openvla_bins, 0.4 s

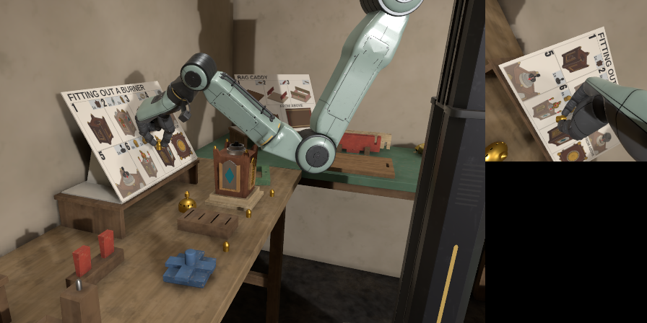R -236 -57 982, -4 68 73, -99 -14 8, 2, tips 19 41 148, 21 70 150, 9 54 76, -13 52 67. Base. Camera 455, 2 -95 -30

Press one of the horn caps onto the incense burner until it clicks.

133 124 138 128 132 129 0 128 128 128 128 128 128 128 128 128 128 128 128 128 128 128
